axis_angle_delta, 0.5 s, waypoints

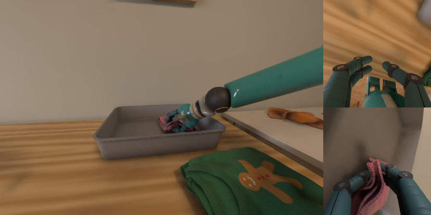R 641 -120 45, 66 42 -62, 51 34 79, 6, tips 0 -17 146, 12 7 147, -12 7 147. L 336 247 163, -1 -14 -99, 34 -93 13, 21, tips 0 20 145, 12 -18 147, -12 -18 147. Base. Head -9 17. Camera 200 -14 264, 94 -14 -30, -15 -99 0

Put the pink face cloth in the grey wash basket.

right position: 0.1 -0.8 0.0; rotation: -0.07 0.17 -0.98 7.5; gripper: 0.0; thumb: 0.0 1.5 -0.6; index: 0.0 -1.2 -0.5; middle: 0.0 -1.2 -0.5
left position: 0.0 0.0 0.0; gripper: 2.0; thumb: 0.0 0.0 0.0; index: 0.0 0.0 0.0; middle: 0.0 -0.1 0.0
base: 0.0 0.0 0.0
head: 0.7 1.0
